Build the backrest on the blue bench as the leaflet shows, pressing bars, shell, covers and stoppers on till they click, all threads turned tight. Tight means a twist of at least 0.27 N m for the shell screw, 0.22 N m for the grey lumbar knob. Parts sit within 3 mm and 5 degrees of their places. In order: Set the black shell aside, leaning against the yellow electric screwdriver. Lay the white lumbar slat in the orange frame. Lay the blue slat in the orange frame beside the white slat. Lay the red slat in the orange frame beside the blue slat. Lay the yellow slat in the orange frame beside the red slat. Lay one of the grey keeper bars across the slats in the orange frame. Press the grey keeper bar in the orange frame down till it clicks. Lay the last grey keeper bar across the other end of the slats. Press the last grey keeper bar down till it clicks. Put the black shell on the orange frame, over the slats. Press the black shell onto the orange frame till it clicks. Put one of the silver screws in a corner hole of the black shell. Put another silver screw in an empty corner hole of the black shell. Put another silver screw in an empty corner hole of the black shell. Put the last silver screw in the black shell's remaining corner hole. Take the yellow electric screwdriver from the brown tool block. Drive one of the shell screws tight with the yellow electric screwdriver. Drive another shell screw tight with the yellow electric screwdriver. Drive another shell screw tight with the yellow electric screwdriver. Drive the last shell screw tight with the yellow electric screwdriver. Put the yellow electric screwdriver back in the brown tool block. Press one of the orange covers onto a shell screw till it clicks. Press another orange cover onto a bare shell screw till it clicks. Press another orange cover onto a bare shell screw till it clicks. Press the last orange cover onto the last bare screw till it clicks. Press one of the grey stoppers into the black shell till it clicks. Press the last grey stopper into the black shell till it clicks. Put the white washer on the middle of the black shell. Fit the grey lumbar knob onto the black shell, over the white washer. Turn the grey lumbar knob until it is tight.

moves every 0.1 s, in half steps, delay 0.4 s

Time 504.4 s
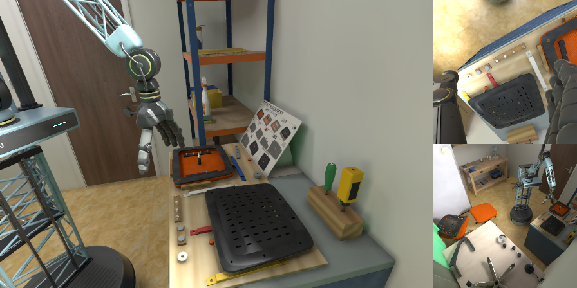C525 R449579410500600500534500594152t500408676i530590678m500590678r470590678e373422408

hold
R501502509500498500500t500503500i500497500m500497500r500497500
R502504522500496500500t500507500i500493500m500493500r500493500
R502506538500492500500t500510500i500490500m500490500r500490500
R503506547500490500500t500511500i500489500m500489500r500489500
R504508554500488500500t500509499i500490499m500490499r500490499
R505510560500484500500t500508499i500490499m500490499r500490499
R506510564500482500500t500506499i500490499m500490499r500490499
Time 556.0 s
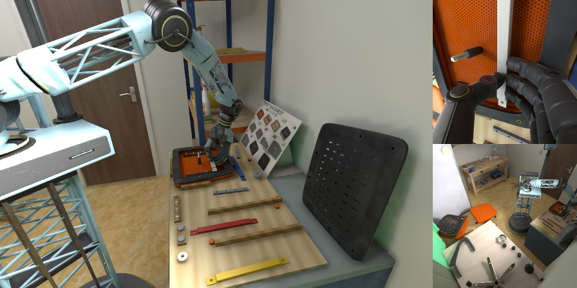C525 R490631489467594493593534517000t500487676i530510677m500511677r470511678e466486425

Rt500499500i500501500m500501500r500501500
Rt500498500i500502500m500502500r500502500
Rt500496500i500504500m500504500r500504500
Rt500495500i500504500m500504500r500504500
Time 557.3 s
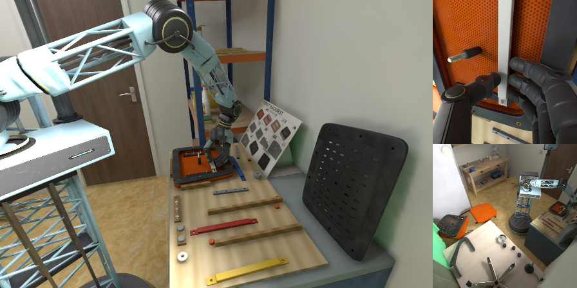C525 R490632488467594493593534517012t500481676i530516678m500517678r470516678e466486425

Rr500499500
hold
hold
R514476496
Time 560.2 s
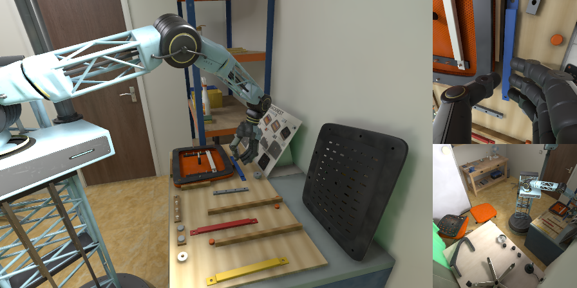C525 R522626480470595494593531518012t500481676i530517678m500517678r470517678e471496419

R499518498500498500500e505518497
R499514498
R499514498500500500500
hold
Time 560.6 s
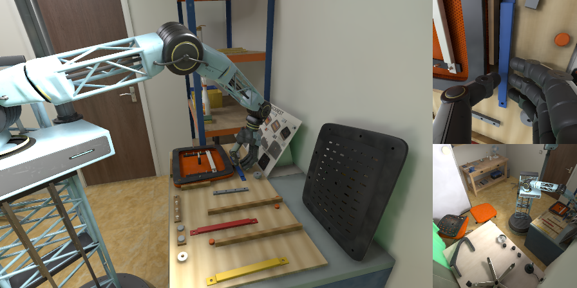C525 R522633479470595494593531518012t500481676i530517678m500517678r470517678e472501420

Ri500500501
Rt500503500m500499501r500499501
Rt500506500i500497501m500496501r500496501
Ri500496500
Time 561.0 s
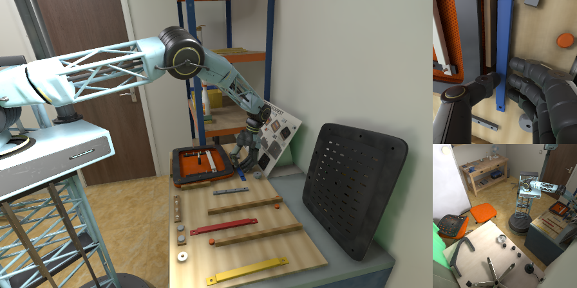C525 R522636479470595494593531519012t500481676i530516677m500516678r470516678e473504419

Rt500506500i500495500m500495500r500495500
Rt500506500i500495500m500494500r500494500
Rt500506499i500495500m500499499r500497499
Rt500505498i500499499m500497499
Rt500509496i500497498m500495498r500496498
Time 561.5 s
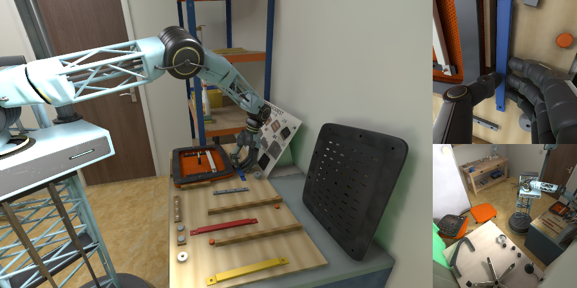C525 R522636479470595494593531519006t500484676i530514678m500513678r470513678e473504419

Rm500495498r500495498
Rt500505498i500498499m500497499r500497499
Rt500505497m500497498
Rt500506497i500498499m500496498r500497498
hold
Rt500508497i500497499r500496498
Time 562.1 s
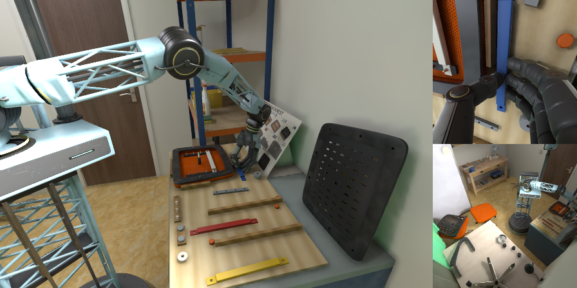C525 R522636479470595494593531519001t500487676i530512678m500511678r470511678e473504419

hold
Rt500509496i500496498m500495498r500495498
hold
Rt500510496m500494498
R500500500
R500496500
R500490500
R499484498
R497468499
R494450501
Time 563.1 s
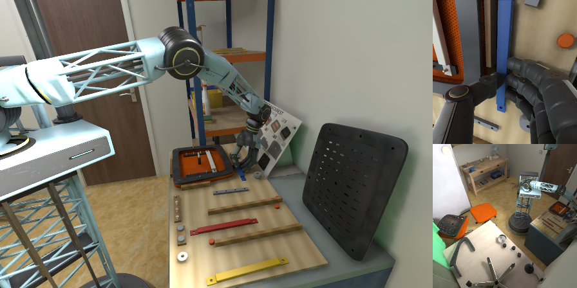C525 R522636479470595494593531518001t500487676i530511677m500511678r470511678e473504419

R472442507
R435452516499500503500
R399474523499500505500
R385496529499500505500
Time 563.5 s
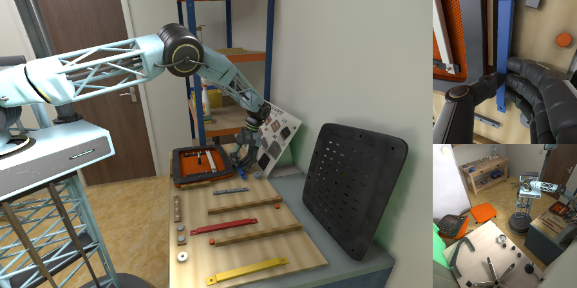C525 R522633479470595494593531518000t500487676i530511677m500511678r470511677e473501419

R383508530499500505500
R385512529499500505500
R394508526499500505500
R410508521
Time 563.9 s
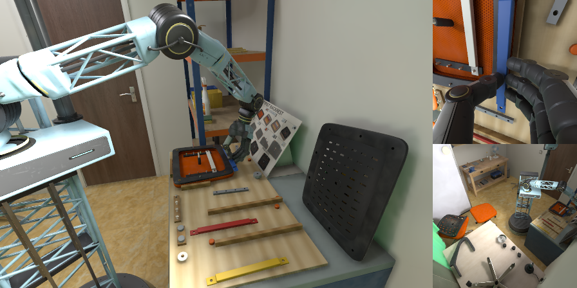C525 R513624481469595494593532518000t500487676i530511677m500511678r470511677e469489419

R438506513500500504500e493490504
R469502507
hold
hold
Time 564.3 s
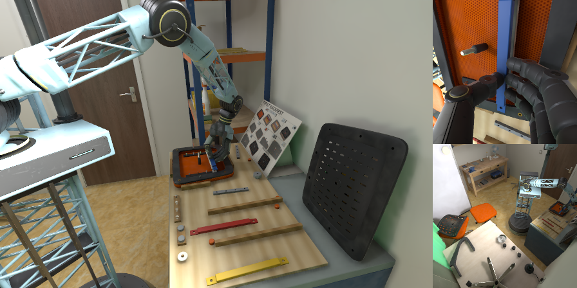C525 R487626488466594493592535518000t500487676i530511677m500511678r470510677e464481424

hold
R503502501
R504506502503502501500
R501508502
